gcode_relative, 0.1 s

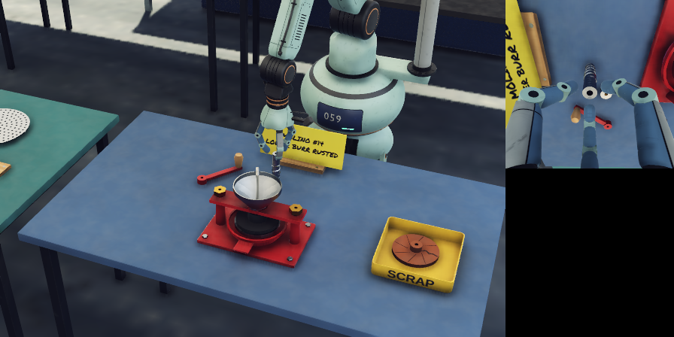R 398 -96 905, -1 0 -100, 86 -50 -1, 37, tips 0 -27 146, 23 13 146, -23 13 146. Base. Camera 2041 475 2047, -77 -30 -57, -36 93 0

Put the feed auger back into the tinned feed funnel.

G91 G1 X0.0 Y-0.1 Z-12.9 A0.0 B0.0 C0.0 S38.0
